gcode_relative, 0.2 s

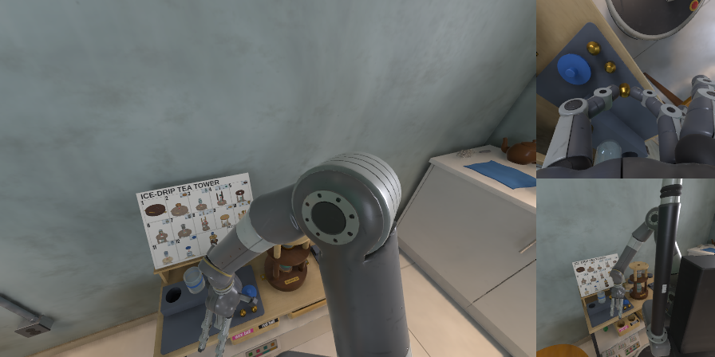R 267 327 68, -5 1 -100, -97 25 5, 16, tips 0 -22 175, 30 112 167, 0 17 178, -30 108 170. Base. Camera 28 167 811, 81 9 -58, 12 -99 0

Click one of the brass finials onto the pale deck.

G91 G1 X0.4 Y0.1 Z44.4 A0.1 B-0.1 C-4.0 S0.7
M100 (index) 0.0 -4.9 2.7
